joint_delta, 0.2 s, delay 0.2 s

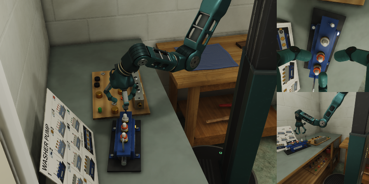R joints -41 27 93 -31 -92 -135, 473 268 183, 0 0 -100, -98 21 0, 48, tips 0 -32 137, 28 16 136, -28 16 137. Torso joints 770. Base. Camera 333 1253 934, 6 -82 -57, -100 -7 -2

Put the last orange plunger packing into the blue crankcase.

R540483495444448612499t500500500i500500500m500500500 B500500500
